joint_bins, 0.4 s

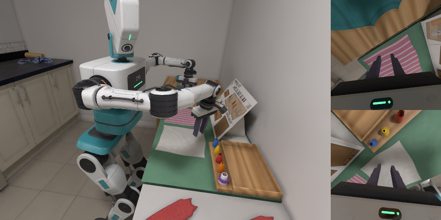R joints 97 12 -98 78 -74 80 -75, 472 19 86, -9 15 -99, -65 -76 -5, 36. L joints 94 94 -91 114 -83 91 -85, 334 437 84, -1 -12 -99, 96 -26 2, 36. Torso joints 302. Base. Camera 475 -746 577, -21 87 -45, 96 26 5

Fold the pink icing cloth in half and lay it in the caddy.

128 101 124 134 129 103 212 73 124 131 126 126 131 120 153 72 129 128 128 128
